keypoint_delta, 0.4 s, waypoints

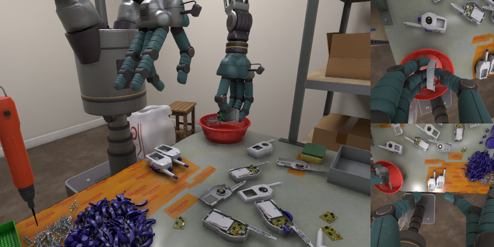R -46 125 719, 7 100 -2, -62 3 -78, 70, tips 0 -50 230, 37 164 207, 0 48 233, -37 161 210. L 175 304 916, -8 98 -17, -72 -18 -67, 2, tips 0 20 230, 37 -19 235, 0 -10 234, -37 -22 236. Camera 415, -1 35 94, 100 2 0

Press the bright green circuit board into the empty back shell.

R500500500497500497503500504t500500500i500500499m500500500r500504496 L501551500504500503497498497t500478489i500518492m500509497r500517494
